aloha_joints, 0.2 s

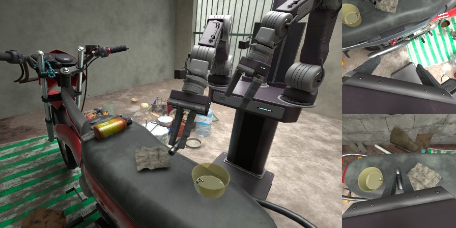R joints -18 45 71 -8 28 11, 654 -13 92, 58 12 -81, 21 -98 1, 19. L joints -23 -2 121 10 42 -27, 368 25 152, 25 -23 -94, -68 -73 0, 110. Torso joints 512. Camera 984 239 384, -69 -58 -44, -65 76 1
[-0.397, -0.028, 2.107, 0.177, 0.738, -0.464, 1.00, -0.314, 0.780, 1.243, -0.137, 0.495, 0.199, 0.18, 0.512]

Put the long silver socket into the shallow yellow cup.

[-0.396, -0.028, 2.107, 0.179, 0.738, -0.466, 1.00, -0.378, 0.861, 1.081, -0.058, 0.571, 0.096, 0.00, 0.512]
